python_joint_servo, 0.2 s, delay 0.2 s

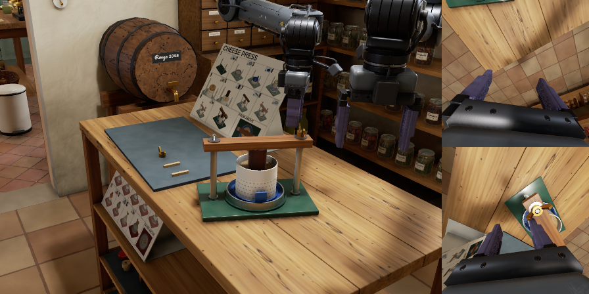R joints -2 11 -78 101 54 -90 88, 167 29 1023, 0 0 -100, 90 44 0, 58. L joints -7 -1 11 111 3 -104 20, 379 319 1111, 0 0 -100, -57 82 0, 94. Torso joints 758. Base. Camera 1065 596 1399, -68 -61 -40, -68 74 1
right.servo_j([-0.033, 0.186, -1.358, 1.763, 0.945, -1.574, 1.537])
right.gripper.move(0.058)
left.servo_j([-0.124, -0.015, 0.194, 1.945, 0.057, -1.821, 0.355])
left.gripper.move(0.094)
torso.move(0.758)
base.move(0.000, 0.000, 0.000)

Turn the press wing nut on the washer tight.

right.servo_j([0.000, 0.091, -1.453, 1.666, 0.960, -1.581, 1.612])
